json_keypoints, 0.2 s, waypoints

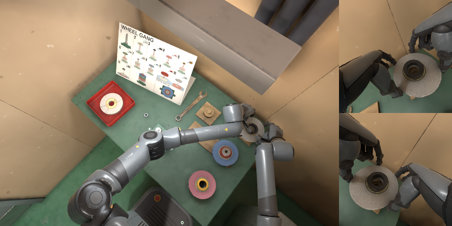R 744 -82 70, -3 22 -98, 100 9 -1, 53, tips 12 -2 123, 27 89 125, 6 44 66, -13 41 58. L 744 21 74, -4 -20 -98, -100 7 3, 48, tips 9 -2 123, 27 -89 125, 6 -44 67, -13 -40 59. Base. Camera 270 70 1076, 24 24 -94, 67 -75 -2
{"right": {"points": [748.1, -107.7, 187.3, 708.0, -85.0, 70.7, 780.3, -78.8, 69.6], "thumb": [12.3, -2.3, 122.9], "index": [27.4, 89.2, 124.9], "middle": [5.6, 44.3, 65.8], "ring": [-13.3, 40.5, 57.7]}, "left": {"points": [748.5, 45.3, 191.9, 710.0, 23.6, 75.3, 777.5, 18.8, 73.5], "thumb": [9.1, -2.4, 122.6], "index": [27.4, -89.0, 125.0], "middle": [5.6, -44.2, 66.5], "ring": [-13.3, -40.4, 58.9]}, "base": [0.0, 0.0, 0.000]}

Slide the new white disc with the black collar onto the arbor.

{"right": {"points": [747.0, -100.7, 198.7, 714.5, -75.9, 82.3, 771.8, -71.0, 81.5], "thumb": [23.3, 12.9, 123.9], "index": [25.5, 80.4, 124.9], "middle": [5.6, 44.8, 63.4], "ring": [-13.3, 42.0, 56.7]}, "left": {"points": [747.2, 37.6, 201.6, 716.1, 14.1, 85.0, 769.1, 10.1, 83.8], "thumb": [17.1, -13.4, 124.0], "index": [26.5, -79.1, 125.2], "middle": [5.6, -44.3, 64.0], "ring": [-13.3, -41.4, 57.5]}}
